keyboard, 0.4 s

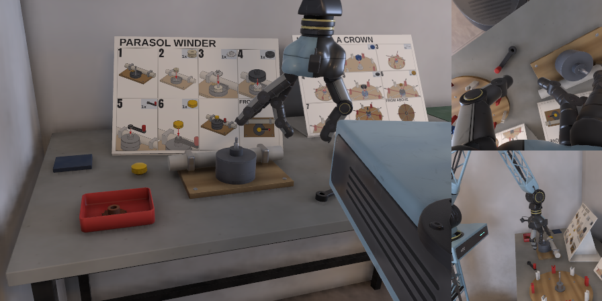R 163 234 730, -2 100 -1, -97 -1 25, 50, tips 0 -40 176, 30 124 157, 0 33 178, -30 121 160. Camera 1139, 1 36 93, 100 -2 0

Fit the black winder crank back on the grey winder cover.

> d56 f27 s7 e22 x6 thumb 0 -2 0 index 0 -1 1 middle 0 -3 -1
